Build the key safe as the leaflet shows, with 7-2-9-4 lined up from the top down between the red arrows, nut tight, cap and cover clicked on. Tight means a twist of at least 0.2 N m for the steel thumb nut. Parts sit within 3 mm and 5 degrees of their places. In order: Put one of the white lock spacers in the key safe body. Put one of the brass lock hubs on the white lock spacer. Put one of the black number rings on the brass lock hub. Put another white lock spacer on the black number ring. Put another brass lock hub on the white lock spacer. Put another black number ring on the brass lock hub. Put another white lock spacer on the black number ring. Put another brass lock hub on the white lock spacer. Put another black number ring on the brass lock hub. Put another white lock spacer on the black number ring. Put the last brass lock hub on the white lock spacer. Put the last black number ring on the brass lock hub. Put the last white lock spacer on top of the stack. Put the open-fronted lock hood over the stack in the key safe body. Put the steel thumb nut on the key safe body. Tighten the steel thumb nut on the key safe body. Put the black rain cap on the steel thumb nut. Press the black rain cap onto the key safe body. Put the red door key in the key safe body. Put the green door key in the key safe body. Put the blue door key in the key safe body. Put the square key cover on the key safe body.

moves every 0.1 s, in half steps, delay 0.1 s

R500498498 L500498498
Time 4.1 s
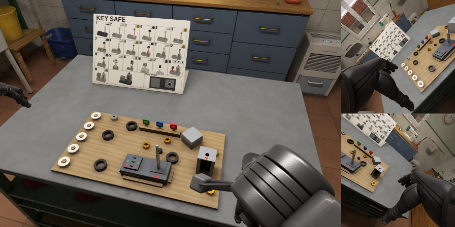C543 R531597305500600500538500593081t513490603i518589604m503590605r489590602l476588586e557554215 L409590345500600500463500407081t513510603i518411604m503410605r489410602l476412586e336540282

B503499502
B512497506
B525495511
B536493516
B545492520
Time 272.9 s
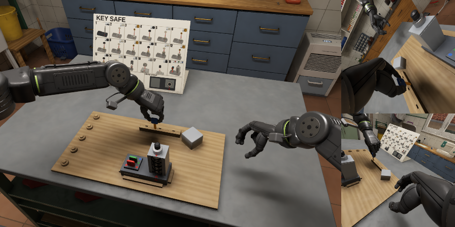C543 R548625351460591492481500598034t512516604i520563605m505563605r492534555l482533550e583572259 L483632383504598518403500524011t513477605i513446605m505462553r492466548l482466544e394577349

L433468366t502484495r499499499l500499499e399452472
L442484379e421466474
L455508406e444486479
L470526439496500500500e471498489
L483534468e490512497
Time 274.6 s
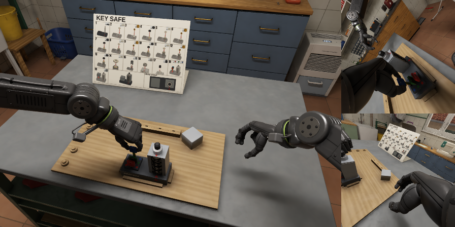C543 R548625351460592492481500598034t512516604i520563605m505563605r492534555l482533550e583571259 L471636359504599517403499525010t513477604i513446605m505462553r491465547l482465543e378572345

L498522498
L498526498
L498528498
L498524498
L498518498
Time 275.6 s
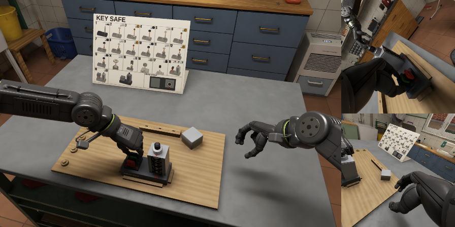C543 R548625351460592492481500598034t512516604i520563605m505563605r492534555l482533550e583571259 L471642359503598517403499526010t513477604i513446605m505462553r491465547l482465543e379575345

R472512525503490492500t500488500i500512500m500512500 Lt501500500i500501500
R447522549504480483500t500486500i500514500m500514500 L498498498t500501500i500499500
R426532570508470475500 L498496498t500501500i500498500
R408542585511464469500e451480631 L498488498t500502500i500498500
R399546594515460466500 L496476500t500503500i500498500
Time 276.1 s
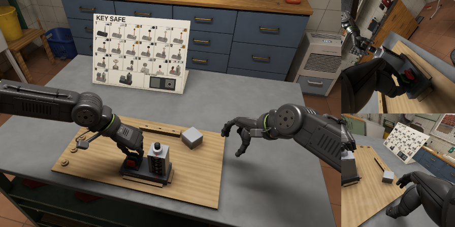C543 R538630361473596491466500594063t512502604i520577605m505577605r492534555l482533550e579568275 L471642359503598517403499526014t513479605i512443606m505462553r491465547l482465543e378575345

R397548595517458466500 L492456501498496500500t500504500i500496500m500501503r500501503l500501503
R400546590517460468500 L484440506494492501500m500501506e485472491
R415540577518466474500 L461436516486482501500m500502506r501502504l500502505e466474483
R432532561516472478500 L436444528478472502500t499500500m500500505r500500505e449482475
R452520541513482485500 L408460541466460503500m500500504r500500504l500500502e432498466
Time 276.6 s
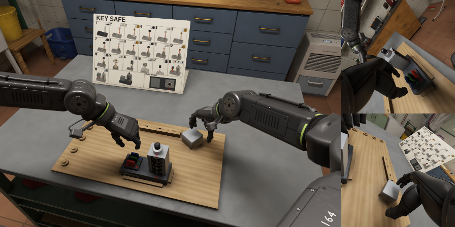C543 R520640380496600497442500581064t512501604i520577605m505578605r492534555l482533550e564570299 L466631361501599511402500517019t513483605i512439606m505464559r492467552l482467547e373570343

R470512523509488491500 L388474551460452502500m500500502l501500501e430510463
R485504510 L375484557456446498500m500500502r500500502l501500501e423518455
L369488559453444497500e429522455
L367490559455442492500l500500501e435518452
L367490559455442490500l500500501
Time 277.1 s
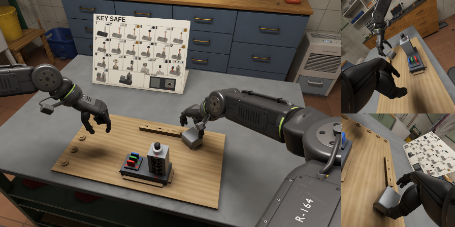C543 R516641383500600500438500578064t512501604i520577605m505578605r492534555l482533550e561571303 L443627371504599484401501484018t512482605i512439606m505464562r492466555l482467549e360573335

L369492557458444486500
L373490555460446484500
L388492545466454483500
L405494537472460485500
L434496525481472490500
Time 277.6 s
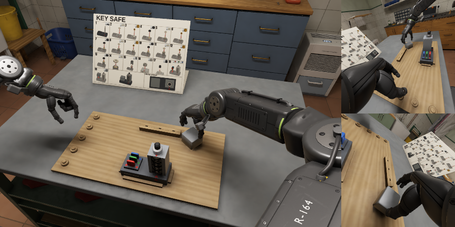C543 R516641383500600500438500578064t512501604i520577605m505578605r492534555l482533550e561571302 L416625383527588460416501445018t512482605i512439606m505464562r492466555l482467550e348578325

R502500498 L459496514489482493500
L482498506e500496498
hold
hold
hold
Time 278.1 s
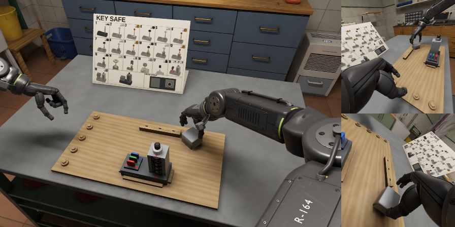C543 R516641383500600500438500578064t512501604i520577605m505578605r492534556l482533550e561571303 L411625385533585458421501438018t512482605i512439606m505464562r492466555l482467550e347578323

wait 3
R504498496
L504498498
hold
hold
R502498498
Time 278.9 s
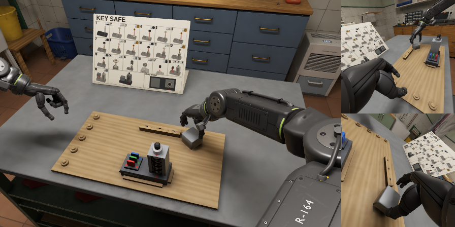C543 R517641383500600500438500578064t512501604i520577605m505578605r492534556l482533550e561571302 L411625385533585458421501439018t512482605i512439606m505464562r492466555l482467550e347578323

L502498496
hold
R502500496
R502506496
R502514496
R504526496 L502498498
R504536496
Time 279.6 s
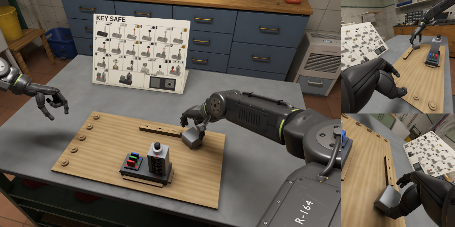C543 R517643383500600500438500578064t512501604i520577605m505578605r492534555l482533550e561572302 L411625385533585458421501439018t512482605i512439606m505464562r492466555l482467550e347578323

R502536496
R502528496
hold
R500506498
hold
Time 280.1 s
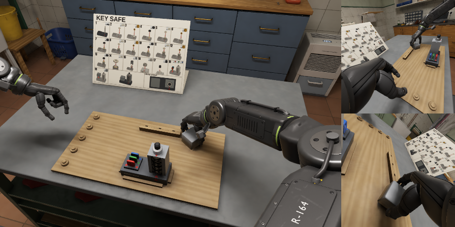C543 R517649383500600500438500578064t512501604i520577605m505578605r492534556l482533550e561575303 L411625385533585458421501439018t512482605i512439606m505464562r492466555l482467550e347578323

R500500498
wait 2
Rt500508500i500493500m500494500
Rt500513500i500487500m500489500
Rt500514500i500486500m500488500
Rt500503500i500498500m500499500
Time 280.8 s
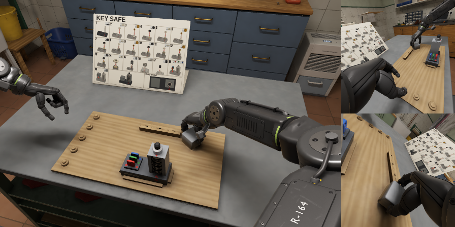C543 R517649383500600500438500578050t512508604i520570605m505570605r492534556l482533550e561576303 L411625385533585458421501439018t512482605i512439606m505464562r492466555l482467550e347578323

Rt501514499i499495500m500497499r500500499l501500499
Rt502526496i499490499m500492498r500500497l501500498
Rt503531493i498486498m500487497
Ri499485498l501500498
R502496498t503531493i498482498m499484497r500500498l500500498
R502492498r500500498
